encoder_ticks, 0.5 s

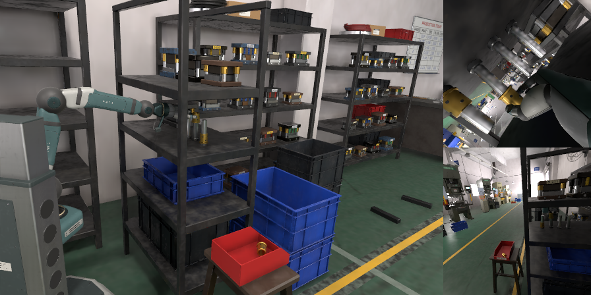R joints 44 3 101 -8 -87, 492 -470 1027, 14 -98 -11, 99 15 -2, 12, tips 18 33 124, 15 75 125, 6 45 62. Torso joints 300. Camera -918 -824 1307, 95 15 -28, 17 -98 5
2554,2080,3202,1952,1056,12,18,33,124,15,75,125,6,45,62,300

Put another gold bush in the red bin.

2553,2076,3178,1977,1057,0,16,56,115,18,50,118,6,45,63,300
